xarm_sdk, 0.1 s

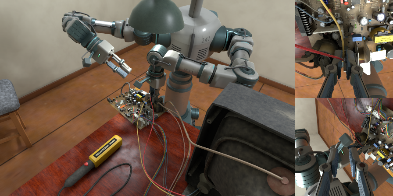R 406 -266 211, 19 80 -57, -13 -56 -82, 20. L 355 -148 49, -1 0 -100, -74 -67 1, 6. Base. Camera 1046 -134 636, -76 -5 -65, -10 99 5
right.set_servo_cartesian([405.6, -266.0, 211.0, -124.9, 0.2, -13.2])
right.set_gripper_position(178)
left.set_servo_cartesian([354.9, -148.4, 48.6, 179.6, 0.6, -47.8])
left.set_gripper_position(55)
base.move(0.0, 0.0, 0.0)

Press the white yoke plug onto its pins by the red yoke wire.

right.set_servo_cartesian([405.6, -266.1, 210.9, -124.9, 0.2, -13.2])
left.set_servo_cartesian([353.8, -149.4, 49.6, 179.7, 0.6, -47.8])
left.set_gripper_position(86)
base.move(0.1, 0.0, 0.0)
